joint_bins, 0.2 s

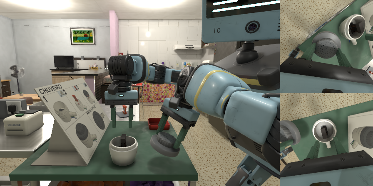R joints 125 7 -84 63 95 -96 -24, 592 -15 128, 0 7 -100, 98 -17 -1, 46. L joints 117 29 -79 123 76 -94 123, 447 61 99, 32 -11 -94, 47 -84 26, 67. Torso joints 393. Base. Camera 636 539 341, -19 -97 -18, -98 19 0

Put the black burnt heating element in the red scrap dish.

131 108 124 104 125 120 123 108 128 128 128 128 128 128 128 133 128 128 128 128
